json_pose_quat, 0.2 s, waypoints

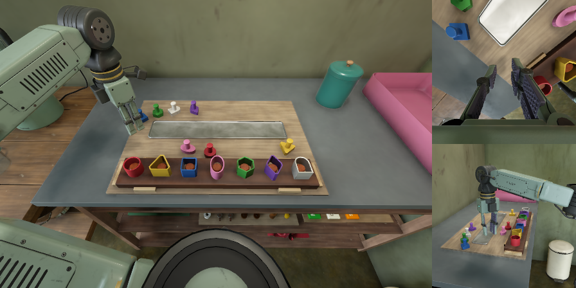R 631 243 919, -1 -1 -100, -71 -70 1, 28. Base. Head 0 50. Camera 233 0 1297, 65 0 -76, 0 -100 0
{"arm": {"position": [0.631, 0.243, 0.919], "rotation": [0.005, 0.922, -0.386, -0.004], "gripper": 0.028}, "base": [0.000, 0.000, 0.000], "head": [0.002, 0.869]}

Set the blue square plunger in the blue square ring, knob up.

{"arm": {"position": [0.683, 0.255, 0.915], "rotation": [0.000, 0.922, -0.386, -0.002]}}
